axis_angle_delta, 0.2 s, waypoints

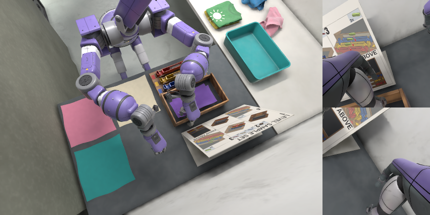R 748 -125 115, 8 -21 -97, 94 33 1, 27, tips 15 18 124, 15 76 125, 6 43 74, -10 40 66. L 690 65 114, 2 -12 -99, -99 -17 0, 27, tips 15 -17 124, 15 -76 125, 6 -43 74, -10 -40 66. Base. Camera 818 -165 933, -27 17 -95, 43 90 4

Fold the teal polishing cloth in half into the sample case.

right position: 1.6 -3.2 0.0; rotation: -0.74 -0.20 0.64 2.3; gripper: 2.7; thumb: 0.0 0.1 0.0; index: 0.0 -0.1 0.0; middle: 0.0 0.0 0.0; ring: 0.0 0.0 0.0
left position: 0.7 -3.0 0.0; rotation: -0.33 0.00 0.94 2.8; gripper: 2.7; thumb: 0.0 0.0 0.0; index: 0.0 0.0 0.0; middle: 0.0 0.0 0.0; ring: 0.0 0.0 0.0
base: 0.0 0.0 0.0
